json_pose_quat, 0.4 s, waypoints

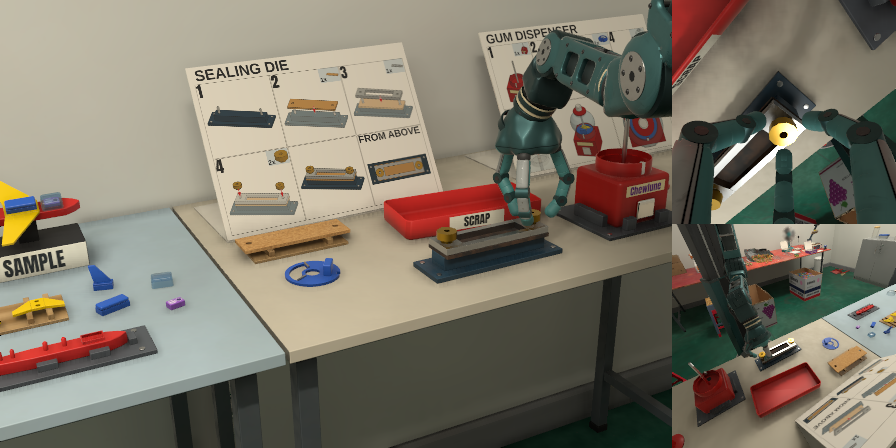R 432 -270 67, -10 3 -99, -97 22 11, 42, tips 0 -29 152, 26 15 153, -26 15 153. Base. Camera -109 801 517, 61 -70 -37, -76 -65 -4
{"arm": {"position": [0.432, -0.270, 0.067], "rotation": [0.033, 0.622, -0.781, -0.043], "gripper": 0.042, "thumb": [0.000, -0.029, 0.152], "index": [0.026, 0.015, 0.153], "middle": [-0.026, 0.015, 0.153]}, "base": [0.000, 0.000, 0.000]}

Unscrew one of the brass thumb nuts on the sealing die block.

{"arm": {"position": [0.432, -0.269, 0.066], "rotation": [0.031, 0.576, -0.815, -0.045], "gripper": 0.041, "index": [0.025, 0.014, 0.153], "middle": [-0.025, 0.014, 0.153]}}
